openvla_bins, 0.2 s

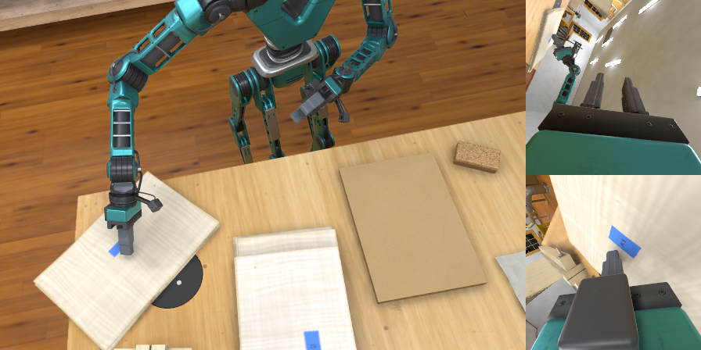R -342 187 1166, -4 96 29, 13 -28 95, 0. L 97 -158 1174, -60 53 -61, 47 -39 -79, 34. Camera 1971, -6 -51 -86

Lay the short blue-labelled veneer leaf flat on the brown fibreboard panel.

129 131 132 128 128 128 0 104 136 143 135 141 127 93
